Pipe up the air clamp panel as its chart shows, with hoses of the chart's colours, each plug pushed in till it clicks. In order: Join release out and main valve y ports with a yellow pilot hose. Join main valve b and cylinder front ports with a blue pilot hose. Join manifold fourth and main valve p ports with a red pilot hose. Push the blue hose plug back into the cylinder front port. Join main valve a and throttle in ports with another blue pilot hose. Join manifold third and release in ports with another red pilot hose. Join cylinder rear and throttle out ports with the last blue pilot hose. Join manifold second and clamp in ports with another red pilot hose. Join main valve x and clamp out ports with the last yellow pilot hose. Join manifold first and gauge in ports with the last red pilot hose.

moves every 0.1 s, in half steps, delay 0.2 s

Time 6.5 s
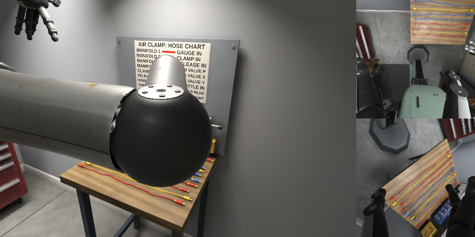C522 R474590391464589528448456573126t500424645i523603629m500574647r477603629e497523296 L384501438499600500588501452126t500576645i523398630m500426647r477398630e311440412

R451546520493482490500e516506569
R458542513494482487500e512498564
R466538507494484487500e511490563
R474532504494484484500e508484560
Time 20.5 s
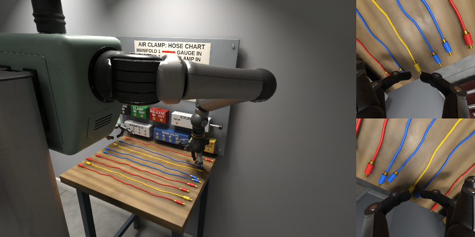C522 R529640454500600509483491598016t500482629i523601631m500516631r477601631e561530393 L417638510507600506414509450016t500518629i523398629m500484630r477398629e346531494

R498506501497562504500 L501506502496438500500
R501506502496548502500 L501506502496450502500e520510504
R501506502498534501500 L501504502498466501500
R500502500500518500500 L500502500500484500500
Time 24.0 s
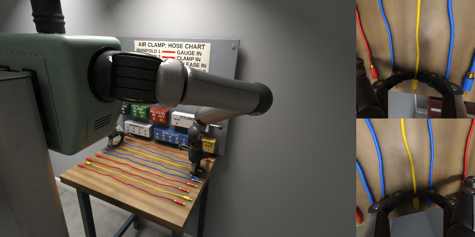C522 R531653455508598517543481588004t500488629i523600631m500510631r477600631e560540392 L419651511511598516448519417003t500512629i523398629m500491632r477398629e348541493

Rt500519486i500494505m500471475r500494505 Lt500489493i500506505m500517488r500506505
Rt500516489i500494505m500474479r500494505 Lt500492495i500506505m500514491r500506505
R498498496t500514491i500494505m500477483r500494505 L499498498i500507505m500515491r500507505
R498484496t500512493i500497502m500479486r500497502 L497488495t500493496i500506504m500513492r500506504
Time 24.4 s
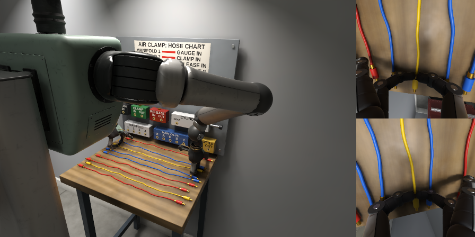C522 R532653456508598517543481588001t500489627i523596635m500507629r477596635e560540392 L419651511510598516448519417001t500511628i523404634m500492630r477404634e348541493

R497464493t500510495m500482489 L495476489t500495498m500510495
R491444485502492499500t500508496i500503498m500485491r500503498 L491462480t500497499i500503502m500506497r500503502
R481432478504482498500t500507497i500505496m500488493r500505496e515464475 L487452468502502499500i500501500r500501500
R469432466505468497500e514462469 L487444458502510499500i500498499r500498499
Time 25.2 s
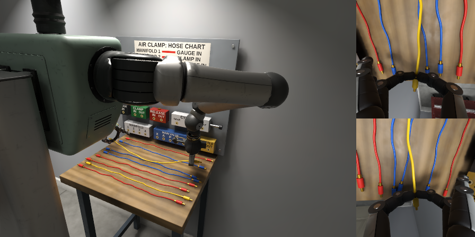C522 R524634448504597524517476596001t500489629i523591638m500507631r477591638e564531382 L416637501513598516439521424001t500511629i523408638m500492631r477408638e340535491

R458454478507448497500i500506495r500506495 L501452451503542496500i500498499r500498499e474474492
R463470496507448497500 L505454455503542496500i500499499r500499499e480476494
R466482516507446497500 L513454461505544496500i500499499r500499499e484482494
R471504542507448497500 L519460471505544496500e493482499
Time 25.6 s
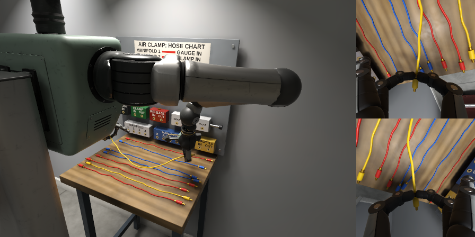C522 R514623442497595530478470593001t500488629i523596635m500507631r477596635e566527373 L417626490521597514419525447001t500511629i523405636m500492631r477405636e333530488

R475522565507448497500 L526462481502542495500i500498499r500498499
R480534580507448497500e485514567 L534466493502542495500
R482540588507450497500e480516576 L543472502503542496500
R481544591507450497500e476518580 L554474512505542496500i500498498r500498498
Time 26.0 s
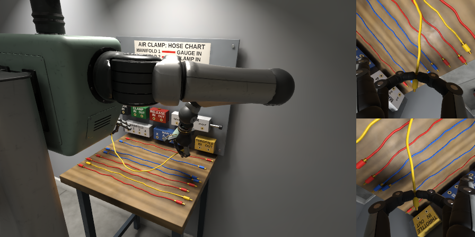C522 R508625453487594532444467576001t500488629i523596635m500507631r477596635e566528379 L422617484528596509407529476001t500511629i523403634m500492631r477403634e331526488

R484542587509452496500e471522575 L563478521505542496500
R492538577508462498500e470520567 L567480524505542496500
R500538566506472499500 L567480526505542496500
R510532553504486498500 L560480525505538496500t500496498m500507496
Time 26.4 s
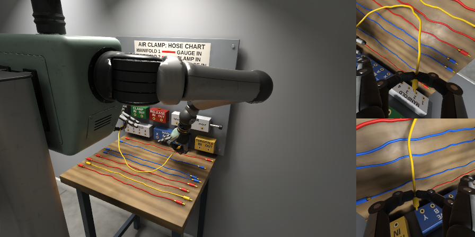C522 R505635473479593531420465548001t500488629i523596635m500507631r477596635e560532395 L434612488533595502406532508001t500511629i523404635m500492631r477404635e338523491

R513528542502494499500 L555482523503534496500
R514522535 L541486516503526496500t500495497i500497498m500509495r500497498
R513520527 L528490509503518496500
R507510514 L514494502501510497500t500494497i500498498m500510494r500498498
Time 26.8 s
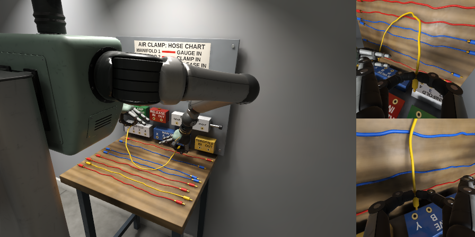C522 R507642484476592530415465539001t500488629i523596635m500507631r477596635e555535405 L447609493535594495412534534001t500511629i523405635m500492631r477405635e349521495

Lt500493496m500511493
R499498498 Li500501501m500512493r500501501
Lt500492496i500504503m500513492r500504503
Lt500492495
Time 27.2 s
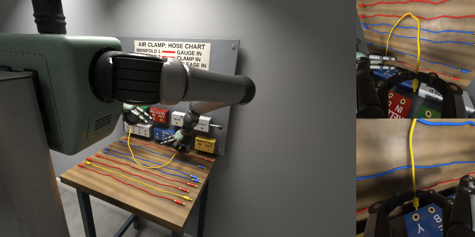C522 R508644487476592530415465539001t500488629i523596635m500507631r477596635e553537407 L450608494536593493415535540001t500511629i523403634m500492631r477403634e352521496

Lt500491495m500514491
Li500505503m500515490r500505503
Lt500490494i500506504m500516489r500506504
R499496498 Li500507504m500517489r500507504
R504494503 Li500507504m500517488r500507504
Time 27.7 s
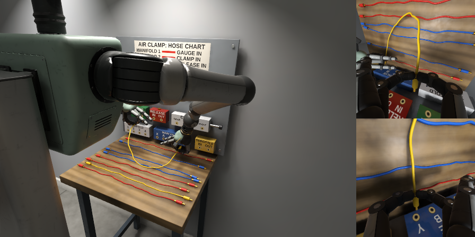C522 R508644487476592530415465540001t500488629i523596635m500507631r477596635e553537407 L450608494536593493415535540001t500511629i523408637m500492631r477408637e352521496

R510490506 Li500506503r500506503
R512490507 Li500506503r500506503
R512490507 Li500506503r500506503
R508496507
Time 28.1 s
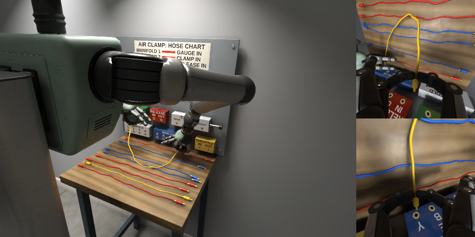C522 R509643488476592530415465540001t500488629i523596635m500507631r477596635e553537407 L450608494536593493415535540001t500511629i523416642m500492631r477416642e352521496

R504500509 L499498498
R502504510
R502504513
R506498513
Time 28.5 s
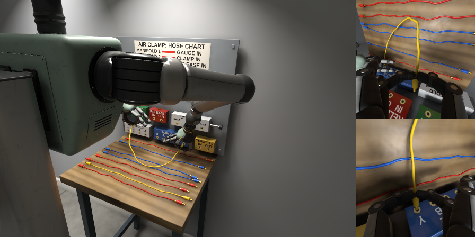C522 R511643490476592530415465540001t500488629i523596635m500507631r477596635e553537408 L450608494536593493415535540001t500511629i523421645m500492631r477421645e352521496

R508492512
R511486515t500505498m500493496
R512482516
R512480521t500506497i500503498m500491495r500503498
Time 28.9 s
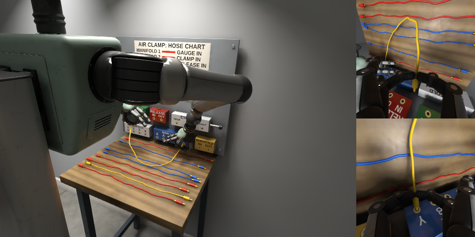C522 R512643492476592529415465539001t500488629i523596635m500507631r477596635e551537410 L450608494536593493415535540001t500511629i523422645m500492631r477422645e352521496

R515482526
R515484531t500506496i500502499m500490494r500502498e490488520
R518482538t500507496m500489493
R520478543t500507495m500488492r500499501
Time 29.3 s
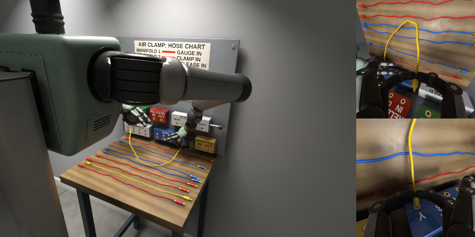C522 R513642492475593528415465539001t500489630i523597634m500507631r477597634e551536411 L450608494536593494415535540001t500511629i523422645m500492631r477422645e352521496

R522476547t500508495r500496503
R523474544m500487492r500496503
R522478536t500509495i500500499m500486491r500499501
R515484526t500509494m500485490r500498501
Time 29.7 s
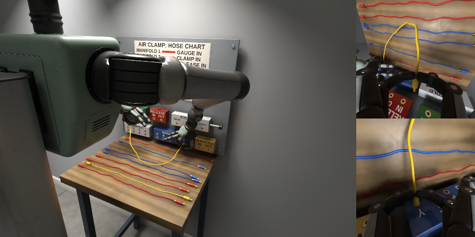C522 R513641494475593527415465540001t500489629i523596635m500507631r477597634e550535413 L450607493536593494415535540001t500511629i523422645m500492631r477422645e352521496

R509490514
R502494504t500510493i500502498m500483488r500499500
R498496496t500511493r500497502
R498496496
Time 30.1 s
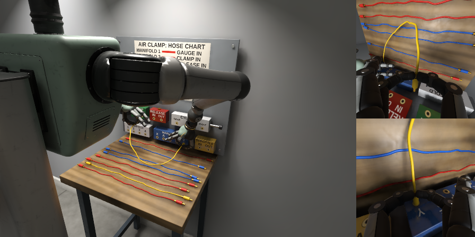C522 R513641494475593528415465540001t500489629i523593637m500507632r477593637e551535412 L450608494536593493415535540001t500511629i523422645m500492631r477422645e352521496

R498496496t500512493i500504497m500481487r500497502
hold
Rt500513491i500503498m500480485r500498501
Rm500479484
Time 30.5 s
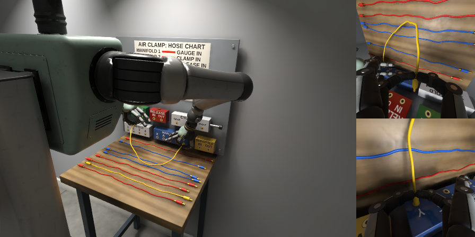C522 R513641494476592530415465540001t500489629i523591638m500507632r477590638e552535410 L450608495536593493415535540001t500511629i523422645m500492631r477422645e352521496

hold
hold
R499496498t500507494i500503497m500488490r500505497
Rt500498498i500507494m500502496r500510493
Rt500493499i500508493m500508498r500513490
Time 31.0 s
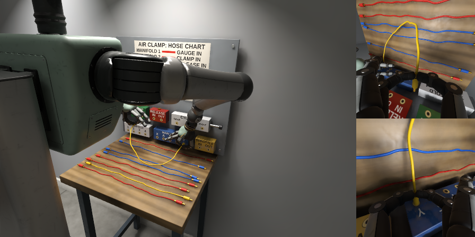C522 R513641494476592530415465540001t500489630i523594636m500507632r477589639e552535410 L450608494536593493415535540001t500511629i523422645m500492631r477422645e352521496

Rt500493500m500509499
hold
Ri500503498m500503501 L501500497
Rt500499500 L507500497
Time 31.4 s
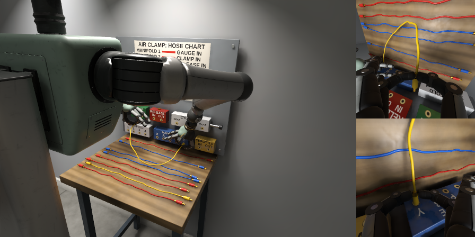C522 R513640493476592530415465539013t500484629i523599633m500514630r477601630e552535410 L450608494536593494415535540001t500511629i523422645m500492631r477422645e352521496

R500494496i500504497 L515498495
R503482488 L523498493501500502500
R500468476 L530500493
R487456458 L538500491
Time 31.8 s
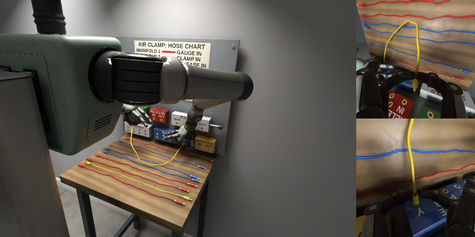C522 R513640493476592530415465539016t500482629i523602630m500516630r477602629e552535410 L452608494536593493415535540001t500511629i523422645m500492631r477422645e353521496

R475450439 L544498490
R469448424499500498500e523468460 L548498489e555496505
R475454414496498495500 L549500490
R491462407492498493500 L547502496
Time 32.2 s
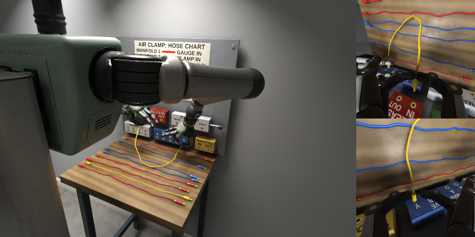C522 R510630483476592530415465540016t500482629i523601630m500516630r477602629e557531402 L461608492535594493415534540001t500511629i523422645m500492631r477422645e362521498

R509472401489498490500 L543504502501500502500
R520476402486498489500 L536502512
R526480401485498487500 L527502516
R526480401485498487500 L516502519
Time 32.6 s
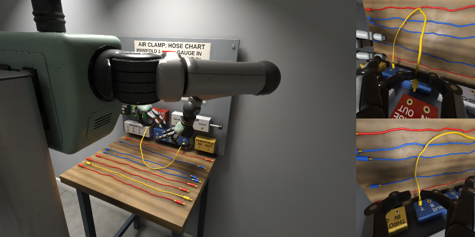C522 R510623463482595524413473540016t500482629i523601630m500516630r477602629e562524391 L471609492534594494415533540001t500511629i523422645m500492631r477422645e373521499

R525480404487498486500e508480456 L510502522
R525482408487500486500e507480459 L508502523e515500499
R522484419488500488500 L508502521e514496502
R516486440489498492500 L507500519e513496500
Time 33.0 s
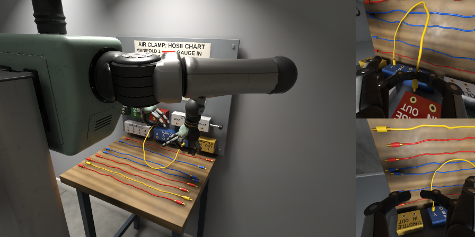C522 R516619442491598515410485541016t500482629i523601630m500516630r477602629e566520379 L475610497534594494415533540001t500511629i523422645m500492631r477422645e378522498

R510492460493498494500 L503504512
R502496481496500497500
R499498494
L497496499
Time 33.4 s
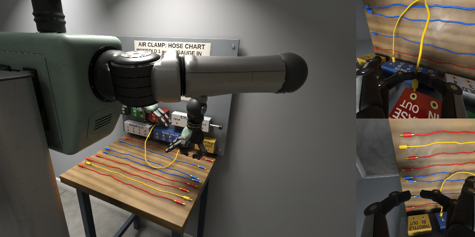C522 R520617430496599509409492541016t500482629i523601630m500516630r477602629e567518372 L477611500534594494415533540001t500511629i523422645m500492631r477422645e381521498

hold
hold
hold
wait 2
L495498498
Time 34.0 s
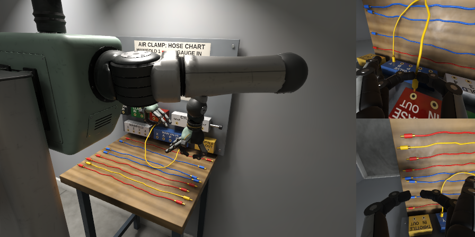C522 R520617430496600509409493542016t500482629i523601630m500516630r477602629e567518372 L477610500534594494415533540001t500511629i523422645m500492631r477422645e381521498

hold
L496498500
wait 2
L503494507
L508490516
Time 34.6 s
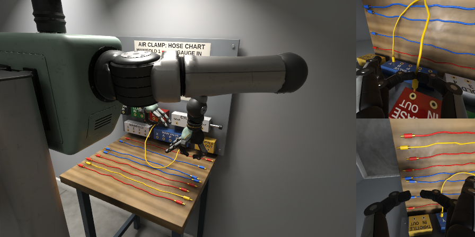C522 R520617430496600509409493542016t500482629i523601630m500516630r477602629e567518372 L477610500534594494415533540001t500511629i523422645m500492631r477422645e380521498

L509494518
L506502513
L507506510
L506504508
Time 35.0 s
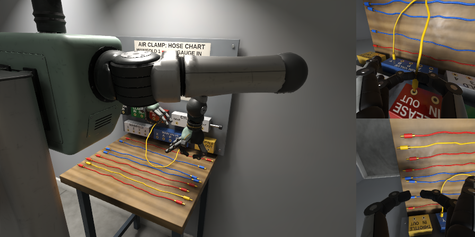C522 R520617430496600509409493542016t500482629i523601630m500516630r477602629e567518372 L479609503534594494415533540001t500511629i523422645m500492631r477422645e382521498

L503500512
L502494514
L503490516t500487492m500520485
L504488518t500485490m500523482
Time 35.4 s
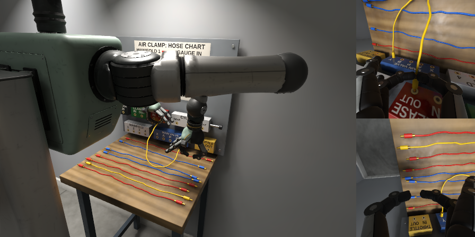C522 R520617430496600509409493542016t500482629i523601630m500516630r477602629e567518372 L480611505534594493415533540001t500511629i523422645m500492631r477422645e384522498

L506488522t500483488m500526479
L507488523t500482486i500501500m500529475
L509486529t500480484m500531472r500501500
L513484536t500478483m500532470
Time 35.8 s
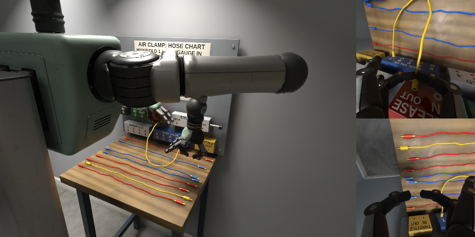C522 R520617430496600509409493542016t500482629i523601630m500516630r477602629e567518372 L480610507533594493415533540000t500510629i523422645m500492631r477422645e385521498

L515482542m500532469
L513482538t500478482
L512478541505496496500
L512478539
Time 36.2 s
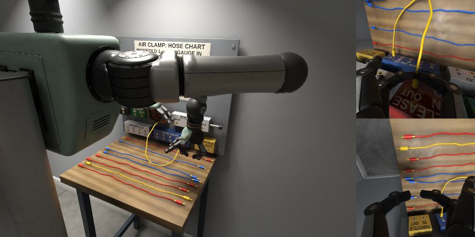C522 R519616429496600509409493542016t500482629i523601630m500516630r477602629e567518372 L481609508532594491415533540000t500511629i523423645m500493632r477423645e387521497

L508484527t500477481m500533467
L502490513
L497494504
L496496495
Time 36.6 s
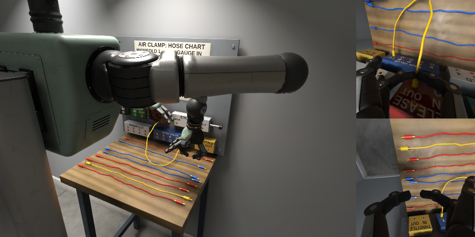C522 R520616429496600509409493542016t500482629i523601630m500516630r477602629e567518372 L481609508533594492414533540000t500511630i523423645m500493633r477423645e387521497

L495496494
hold
hold
L496496497m500533467
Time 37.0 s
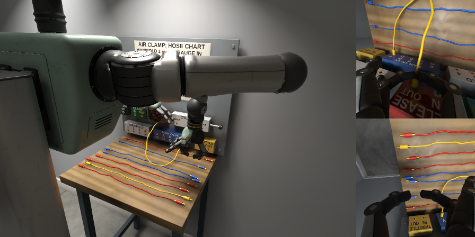C522 R520617430496600509409493542016t500482629i523601630m500516630r477602629e567518372 L481609508534594493414534539000t500510630i523423645m500493633r477423645e384521498

Lt500483487i500493497m500526477r500495498
Lt500496495i500483491m500508491r500489495
Lt500506499i500481489m500493498r500482490
Lt500508499i500485490m500490498r500481487
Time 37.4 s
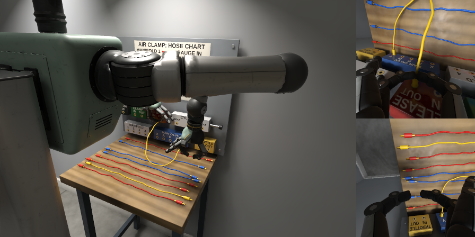C522 R520617430496600509409493542016t500482629i523601630m500516630r477602629e567518372 L481609508534594493414534539000t500510630i523421644m500493633r477422645e384521498

Lt500508500i500490492m500490499r500485489
Lt500504500i500494494m500494500
L496498500m500499500
L490486498
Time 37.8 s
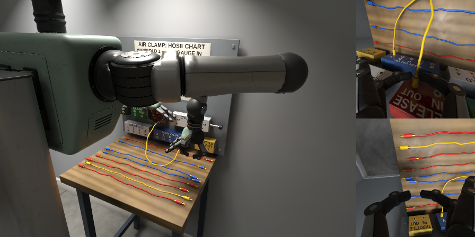C522 R520617430496600509409493542016t500482629i523601630m500516630r477602629e567518372 L480609507534594494415534539014t500517629i523401633m500485630r477401632e384521498

L485472492
L476466467i500499500e477478502
Re501502502 L469468439e471478500
L467474421
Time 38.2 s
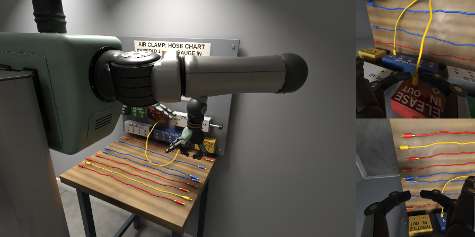C522 R520617430496600509409493542016t500482629i523601630m500516630r477602629e567518372 L479606507534594494414534539016t500518629i523398629m500484630r477398629e382520498

L461484408
L458486407
R498500501 L449498411
R501502506 L432506435499500503500e455500499
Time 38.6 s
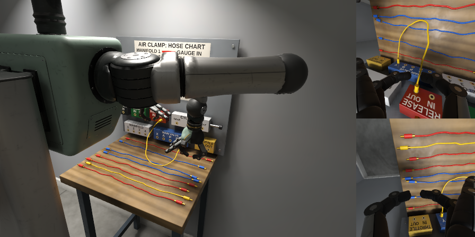C522 R520617430496600509409493542016t500482629i523601630m500516630r477602629e567518372 L472601491534594494415534540016t500518629i523397629m500484630r477398629e374517498

R506506513 L412512464501500506500
R510512522 L400518490502502508500
R515518528 L397522507502502508500
R520522537503500501500 L400524518503500507500
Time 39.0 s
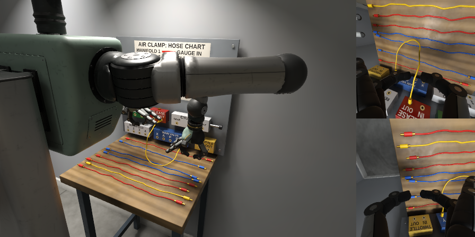C522 R521618431496600509409493542016t500482629i523601630m500516630r477602629e567518373 L458602477532594495414532539016t500518629i523397629m500484630r477398629e364517498

R524524542 L403526524504500509500e427504481
R528528544 L410530534504500509500e431504480
R528528546503500501500 L420536546506500508500e440510480
R528528544 L438544560508500507500
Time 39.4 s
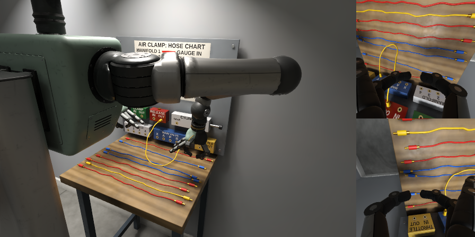C522 R525622439495599510409492542016t500482629i523601630m500516630r477602629e566520377 L437607481527596497412526541016t500518629i523397629m500484630r477398629e347519494

R528530546503502501500 L450548572509500509500
R525530544 L468548582510498506500
R524530537503500501500 L482550584509498505500
R520530533 L488550583509500505500
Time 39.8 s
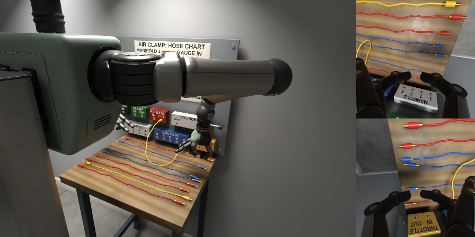C522 R532629449495599511410491542016t500482629i523601630m500516630r477602629e565523383 L422617494521598502411518542016t500518629i523397629m500484630r477398629e337522491

R516530530 L492550581511500504500e532516511
R512530525 L497550574509498505500
R511530524 L504550565508498503500
R510530522 L508550549
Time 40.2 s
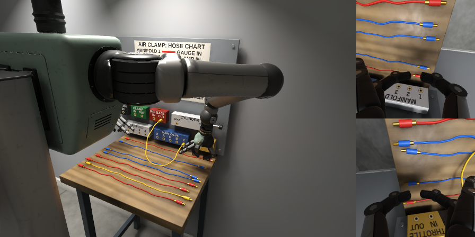C522 R536636457494599512410490542016t500482629i523601630m500516630r477602629e563526389 L419628512518598508410513542016t500518629i523397629m500484630r477398629e340526492

R509526520 L512546539
R507520514 L514540529
R504514509 L512530521
R502508504 L506516513
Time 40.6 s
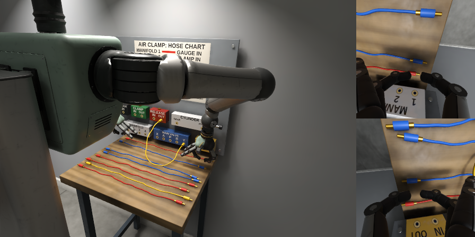C522 R539643463494599512410490542016t500482629i523601630m500516630r477602629e561530394 L421639525516598511410510542016t500518629i523397629m500484630r477398629e347531494

hold
hold
hold
hold
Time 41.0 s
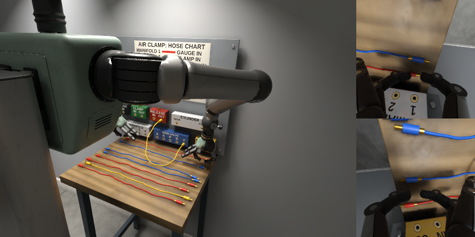C522 R540645464494599512410490542016t500482629i523601630m500516630r477602629e560531396 L423644528517598511410510542016t500518629i523397629m500484630r477398629e351534495

hold
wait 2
L501498497
hold
hold
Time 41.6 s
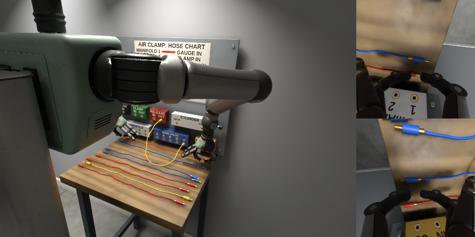C522 R540645464494599512410490542016t500482629i523601630m500516630r477602629e560531396 L423643528517598512410510542016t500518629i523397629m500484630r477398629e351534495

hold
R500510500e495502509 L502510499
R502522504e491508519 L504522500500502500500
R502526504 L502526499e520510504
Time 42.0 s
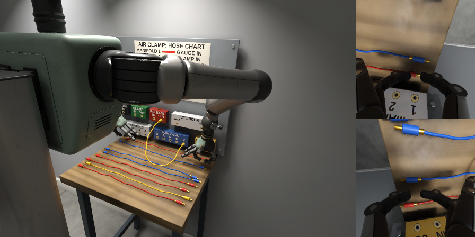C522 R540645464494599512410490542016t500482629i523601630m500516630r477602629e560531396 L423644528517598512410510542016t500518629i523397629m500484630r477398629e351534495

R501524502 L500524500e517508503
R499520498 L500520500e513514500
R500518496 L497520495
R496510491 L494510483
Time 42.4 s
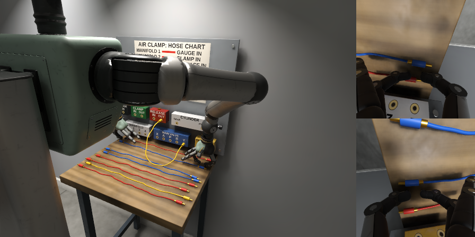C522 R540651465494599512410490542016t500482629i523601630m500516630r477602629e559533399 L424649528517598511410510542016t500518629i523397629m500484630r477398629e353536495

R492502484 L489502472
R490500478t500500501 L486498465
R489500476501500502500 L485498463
R489500476 L487498462
